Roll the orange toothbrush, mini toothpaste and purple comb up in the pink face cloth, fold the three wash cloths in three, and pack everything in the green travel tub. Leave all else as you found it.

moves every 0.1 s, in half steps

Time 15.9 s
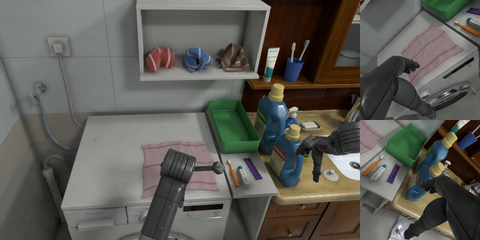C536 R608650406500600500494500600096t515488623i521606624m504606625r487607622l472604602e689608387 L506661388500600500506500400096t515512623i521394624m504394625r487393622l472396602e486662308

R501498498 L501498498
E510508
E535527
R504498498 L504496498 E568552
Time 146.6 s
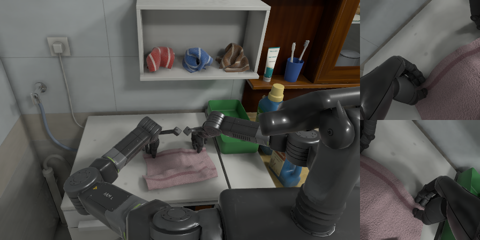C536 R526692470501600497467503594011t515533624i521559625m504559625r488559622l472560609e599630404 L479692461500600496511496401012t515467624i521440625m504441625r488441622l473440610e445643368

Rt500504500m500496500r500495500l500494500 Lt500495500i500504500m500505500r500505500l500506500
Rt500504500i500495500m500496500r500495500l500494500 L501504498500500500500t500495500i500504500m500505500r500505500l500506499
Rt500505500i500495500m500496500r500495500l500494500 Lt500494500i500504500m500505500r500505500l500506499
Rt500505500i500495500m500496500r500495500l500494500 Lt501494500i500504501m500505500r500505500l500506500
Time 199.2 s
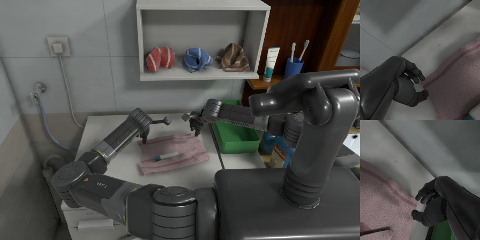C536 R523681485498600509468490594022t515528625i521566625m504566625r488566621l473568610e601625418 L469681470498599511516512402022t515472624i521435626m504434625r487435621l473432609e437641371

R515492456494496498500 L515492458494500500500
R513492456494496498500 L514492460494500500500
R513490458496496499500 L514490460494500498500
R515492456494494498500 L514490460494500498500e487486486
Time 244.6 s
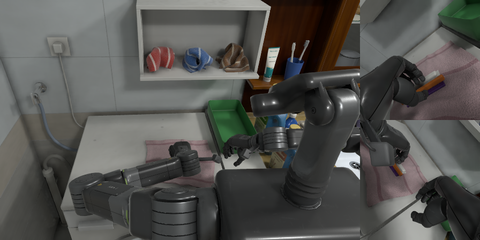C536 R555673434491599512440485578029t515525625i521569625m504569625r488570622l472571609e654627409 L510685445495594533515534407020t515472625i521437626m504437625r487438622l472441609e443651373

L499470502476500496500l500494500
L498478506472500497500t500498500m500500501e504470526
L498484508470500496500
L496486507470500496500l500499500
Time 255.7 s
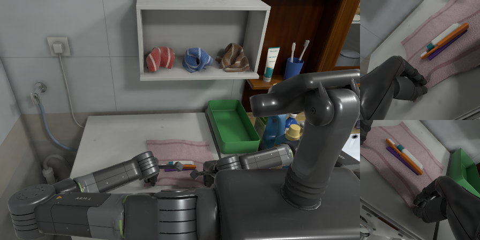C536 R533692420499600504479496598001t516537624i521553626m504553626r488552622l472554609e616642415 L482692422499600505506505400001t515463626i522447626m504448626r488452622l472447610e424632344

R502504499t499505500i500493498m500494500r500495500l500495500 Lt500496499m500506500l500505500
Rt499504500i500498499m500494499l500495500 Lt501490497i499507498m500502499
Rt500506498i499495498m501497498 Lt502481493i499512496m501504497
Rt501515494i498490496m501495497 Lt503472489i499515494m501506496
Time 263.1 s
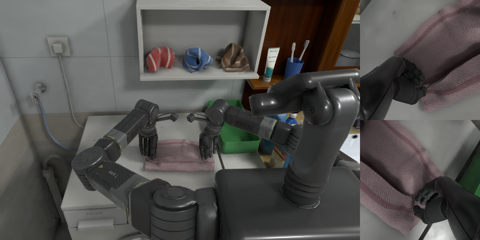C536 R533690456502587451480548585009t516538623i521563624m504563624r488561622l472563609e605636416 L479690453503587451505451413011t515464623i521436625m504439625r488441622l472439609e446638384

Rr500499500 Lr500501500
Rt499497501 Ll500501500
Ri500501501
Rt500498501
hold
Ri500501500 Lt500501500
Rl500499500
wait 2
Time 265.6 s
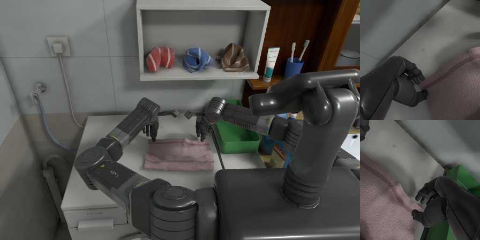C536 R530685481500600494479506598021t515529624i521565625m504565625r488566622l472567609e603632417 L478685479500600495506495400021t515471624i521435625m504435625r488435622l472433609e447639385

R500498506 L504498507
R500498500
hold
L501496498
Ri500499500r500499500 L501498498l500501500
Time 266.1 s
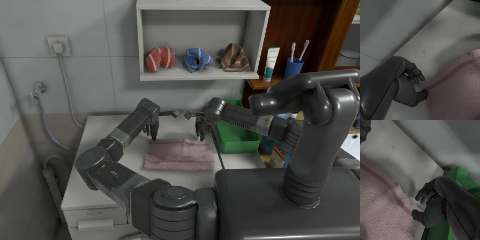C536 R529685482500600496479504598021t515529624i521565625m504565625r488566622l472567609e602632417 L478685480500600496506496400021t515471624i521435625m504435625r488435622l472433609e447639385

R504504499t500504500 L502502501i500501500
R504510499t500500501 L504508501
R504516499t500504499 L506514502
R504518499t500498500 L505518503
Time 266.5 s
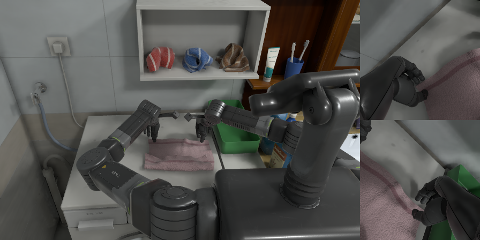C536 R530688482500600496479504598018t515531624i521564625m504565625r488565622l472567609e602633417 L479687481500600496506496400020t515471624i521436625m504435625r488435622l472433609e448640386

R505520497t500499500m500499501 L505520503
R505518497 L507518504
R504516499 L507516504
R504512499 L505512503
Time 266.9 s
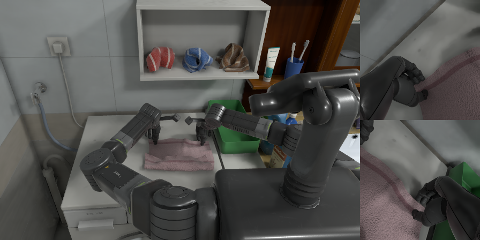C536 R530692482500600496479504598019t515529624i521564625m504564626r488565622l472567609e602635416 L480692482500600496506496400020t515471624i521436625m504436625r488435622l472433609e450642387

hold
hold
R502502499 Li500499500m500499501
hold
Rt500502500i500498501m500497500r500497500l501497500 Lt500498500i500502500m500501501r500503500l500503500
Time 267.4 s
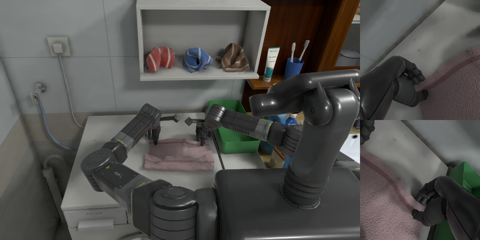C536 R530692482500600496479504598019t515530624i521564625m504564626r488565622l472567609e602636416 L480692482500600496506496400020t515471624i521436625m504436625r488435622l472433609e450642387

Rt500505500i500496500m500494500r500495500l501495500 Lt500496500i500504500m500504500r500506500l500505500
Ri500495500r500495500 Ll500505500
Rt500505500i500494500m500494500r500495500l500495500 Lt500496500i500504500m500504500r500506500l500506500
Rt500505500i500495500m500494500r500495500l500495500 Lt500496500i500504500m500503501r500506500l500506500
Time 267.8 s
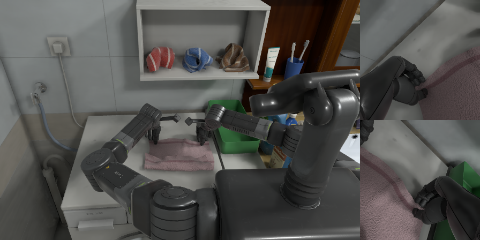C536 R530692482500600496479504598009t515533625i521558626m504557626r488559622l473561609e602636416 L480692482500600496506496400012t515467624i521440625m504441624r488442622l472440609e450643387

Rt500505500i500495500m500494500r500495500 Lt500496500i500504500m500503501r500506500l500506500
Rt500506500i500494500m500494500r500495500l500495500 Lt500496500i500505500m500504501r500506500l500506500
Rt500506499i500495500m500494499r500495500l500495500 Lt500495500i500505500m500504500r500506500l500506500
Rt500507499i500494499m500493499r500495500l500495500 L501502498t500494500i500505500m500505500r500506499l500506500
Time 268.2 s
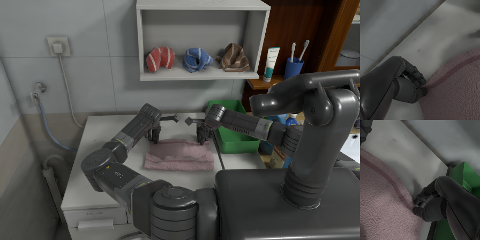C536 R530692482500600496479504598001t515536625i521553626m504552626r487552622l472555609e602636416 L480692482500600496506496400004t515465625i521445626m504445625r487449622l472447610e450642387

Rt500503499i500493498r500495500l500495500 Lt500494500i500506500m500505500r500505499
Rt501512497m500497498r500495500l500494500 Lt500493499i500506499m500505500
Rt502521493i499490496m500495496 Lt499491499i500506499m500505500
Rt503528490i498487495m501493496 Lt499494498i500503499m500501499l500501500
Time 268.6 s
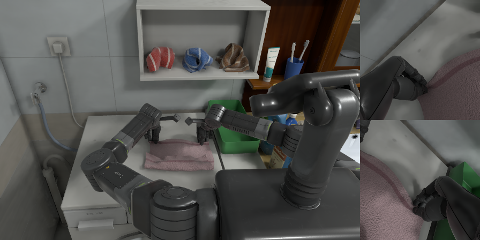C536 R530692482500600496479504598000t515537625i522552626m503551626r487547622l472549609e602636416 L480691482500600496506496400000t516463626i521448626m504450626r487453621l472450609e450642387

Rt503527489 Lt500486496i499507498m500502499
Lt501477491i499511495m500505497
Ri499486494 Lt502472489i499514494m500507497
Rm500492496
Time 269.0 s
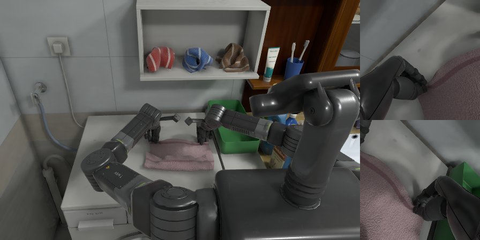C536 R530692482500600496479504598000t515537625i522551626m505550626r487547622l472549609e602636416 L480692482500600496506496400000t516460625i524449626m503451625r487453621l472451610e450642387

hold
Li495513495
hold
hold
Li496511495
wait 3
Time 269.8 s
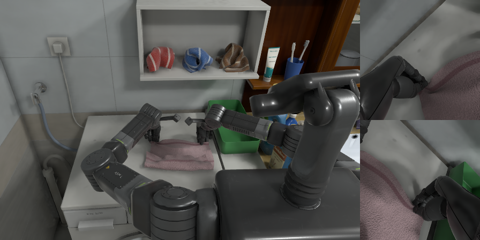C536 R530692482500600496479504598000t515538625i523551626m504550626r487547622l472549609e602636416 L480692482500600496506496400000t514452623i523452625m503451625r487453621l472451610e450642387

hold
R502496499502500501500 L501496496
R503488497 L502488494502500501500
R503474495506500500500 L501474490506500502500
R503460490508500500500e519480505 L502460486508500500500
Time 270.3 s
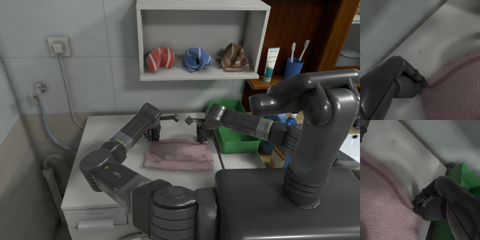C536 R530690482500600498479502598000t515538625i523551626m504550626r487547622l472549609e603635417 L480690482500600498506498400000t513450622i523452625m503452624r487453621l472451610e449642386

R504452485510500501500e523476508 L503452480510500501500
R505450481512500501500 L502450476512500501500
R504456476512500501500 L503454472512500501500
R503456474512500501500 L504456470512500501500
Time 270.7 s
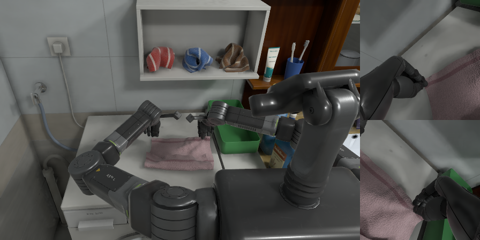C536 R530680479499600506479494598000t515538625i523551626m504550626r487547622l472549609e609631418 L480680477499600506506506400000t514450622i523452625m503452624r487453621l472451610e443640381

R504460470512500501500 L503460466512500501500t501507503i498497501m501497501r500496500l500496500
R504462468512500501500 L501464463513500499500e471486468
R503466464512500501500 L502468459513500499500i498498500
R503470457514500502500 L503470455512500501500t502502501i499503499m500499500
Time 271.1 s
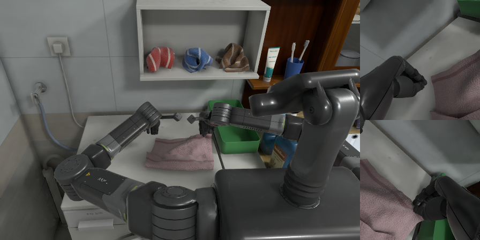C536 R531672473498599515479485597000t514539625i523551626m504550626r487547622l472549609e614629419 L480672470499599516506516401000t513451623i522448626m504451625r487450621l472448609e437637373

R505476456515500500500t503525490 L504476453512500501500t501505500i500502499
R506478454515500500500e512492501 L504478453514500502500m499499500
R506480454513500499500e510492501 L504480453514500502500m499499501
R503482457512500501500e508496500 L505480456513500499500t500503500
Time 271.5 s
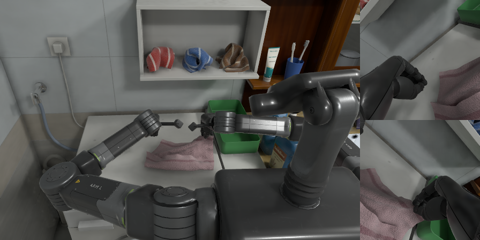C536 R532668464498597526479474594000t514539625i523551626m504550626r487547622l472549609e617628419 L480668461498597526506526404000t513452622i522449626m503451625r487449621l472447610e432636365

R502486468508500500500 L504486468508500500500i500501500
R503490480504500499500 L503490480506500502500
R502494492502500501500 L503494490t500503500
Lm499497501
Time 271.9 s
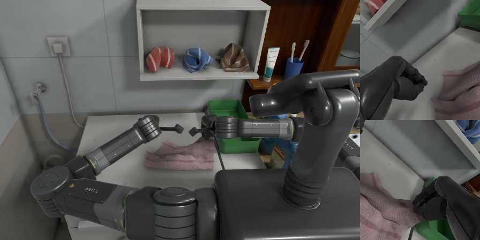C536 R532666459498595530479470593000t514539625i523551626m504550626r487547622l472549609e618627419 L481666457498595531506531405000t513452621i523449626m503452625r487449621l472447610e430635360

R502498499 Li501500500
hold
L501498498500502500500t499503501i501499501
L504500501498504499500t499508501i501495501m499494502r500496501l500496500
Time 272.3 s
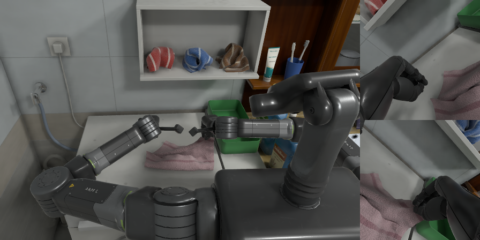C536 R532666459497595530479470593000t514539625i523551626m504550626r487547622l472549609e618627419 L481666457498595530505530405000t513453621i524449626m502450625r487449621l472447610e430635360

L507502506496506499500t499517502i500488502m498488502r500489501l500493500
L511504513494510500500t499521501i501484501m499485501r500484502l500485500
L515508521493516502500t500516501i500488500m500487500r499489500l500488500
L518512525491520504500t501508501i500490500m500491501r500493500l500491500
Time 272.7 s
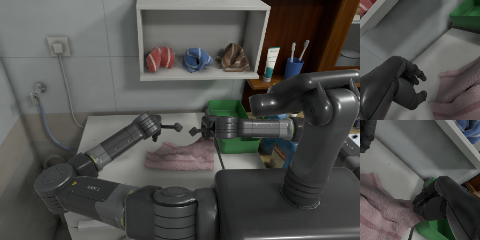C536 R532666459498595530479470593000t514539625i523551626m504550626r487547622l472549609e618627419 L483668460500597526496526403023t512474622i524437627m501434626r487435623l472433610e431636363

L518512527489522503500i499495499m500495500r500498499
L520512528489522501500i498497499m501498500r501499499
L520512528489522501500t501499501m501500499
L518512525489522503500m501501499
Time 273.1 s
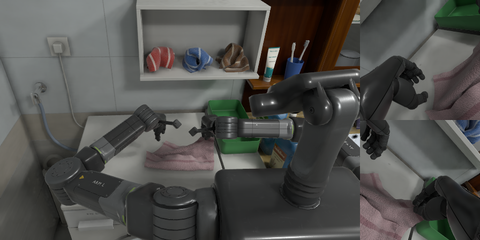C536 R532666459498595530479470593000t514539625i523551626m504550626r487547622l472549609e618627419 L486671466502599517480517404027t513475624i522433626m502432626r488433621l472431610e434636370

L520510528489522503500t501499501
L520512528489520503500t501499500m501501500
L520514528489520501500t501499500
L518518525489522501500i499501500m501501500
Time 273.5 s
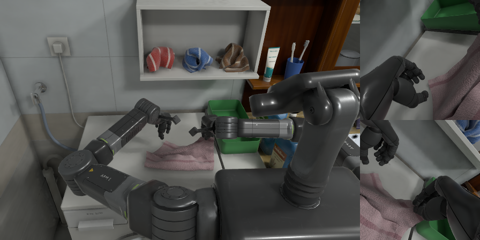C536 R532666459498595530479470593000t514539625i523551626m504550626r487547622l472549609e618627419 L490675472502600508465508407026t514473624i522433626m503433626r488433621l472431610e440636378

L517520523489522503500m501501499
L516526519491518504500
L516534517491514504500
L513538514492512506500
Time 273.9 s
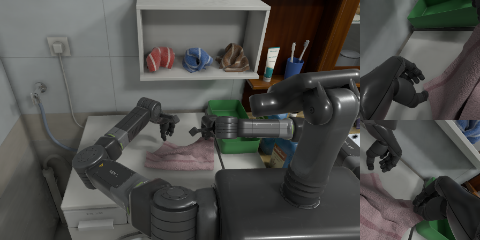C536 R532666459498595530479470593000t514539625i523551626m504550626r487547622l472549609e618627419 L493681476500600500453500412024t514473624i521434626m504434625r488433621l472431610e446638385

L512538511492510506500
L509528506495508503500
L506518502498506501500
hold
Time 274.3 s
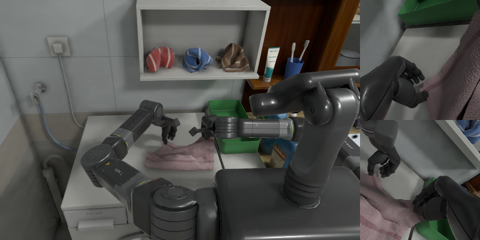C536 R532666459498595530479470593000t514539625i523551626m504550626r487547622l472549609e618627419 L494687478498600497448496414024t514473624i521434626m504434625r488433621l472431610e450640388

L502500499
hold
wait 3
L503504497e499496502
L503510495
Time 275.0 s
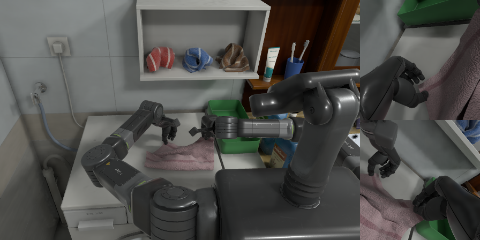C536 R532666459497595530479470593000t514539625i523551626m504550626r487547622l472549609e618627419 L494688478498600497448496414024t514473624i521434626m504434625r488433621l472431610e450639388

L502512494
L502512492
L502514492
L502512494
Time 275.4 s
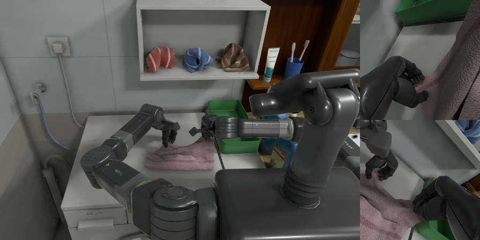C536 R532666459497595530479470593000t514539625i523551626m504550626r487547622l472549609e618627419 L494691477498600497448496414024t514473624i521434626m504434625r488433621l472431610e450641387

L503506497
hold
hold
L501504496
Lt501496501i500506500m500504501r500504500l500506500
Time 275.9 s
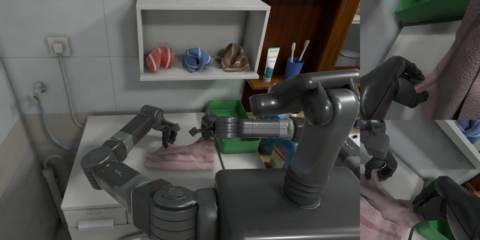C536 R532666459497595530479470593000t514539625i523551626m504550626r487547622l472549609e618627419 L494692477498600498448497414024t514473624i521434626m504434625r488433621l472431610e450641387

hold
Lt500495500i500506500m500505500r500504500l500506500
Lt500494500i500506500m500505500r500504500l500506500
Lt500494500i500506500m500505500r500504500l500506500
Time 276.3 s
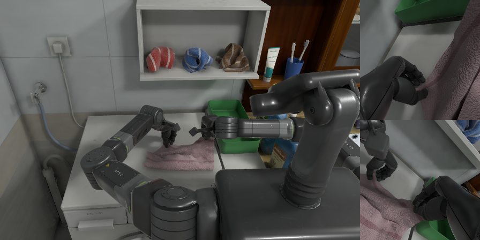C536 R532666459497595530479470593000t514539625i523551626m504550626r487547622l472549609e618627419 L494692477498600498448497414012t515468625i521442626m504440625r488439621l472440610e450641387

Lt500494500i500506500m500505500r500504500l500506500
Lt500494499i500507499m500505500r500505500l500506499
Lt500493499i500506499m500505500r500504500l500506500
Li500506499m500505500r500505500l500506500
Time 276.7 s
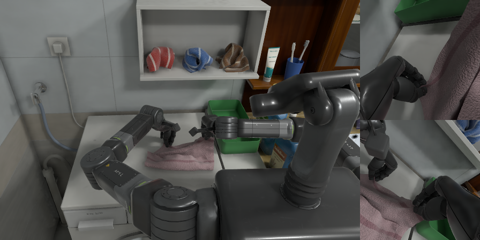C536 R532666459497595530479470593000t514539625i523551626m504550626r487547622l472549609e618627419 L494692477498600497448497414002t515464625i521447626m504446625r488444621l472447609e450641387

Lt500495500i500506499m500505500r500505500l501505500
Lt500498499i500502499m500505500r500505500
Lm500506500r500505500
Lt501487496i499507497m500502498r500505500
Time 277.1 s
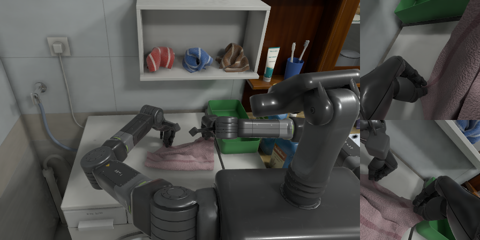C536 R532666459497595530479470593000t514539625i523551626m504550626r487547622l472549609e618627419 L495692477498600497448497414000t515466625i521450625m504451626r488450622l473451609e450641387

Lt502478493i499510496m500503497
Lt503471490i499513495m501504497
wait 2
Lt502473489
hold
Lm500506497
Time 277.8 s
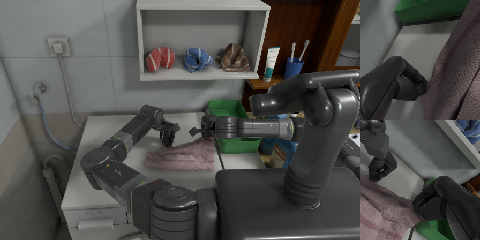C536 R532666459497595530479470593000t514539625i523551626m504550626r487547622l472549609e618627419 L494692477498600497448496414000t516463625i524451625m504451625r488453622l473451609e450641387

hold
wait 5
L501498496500498500500
L499492496500496500500
L497484495502494499500
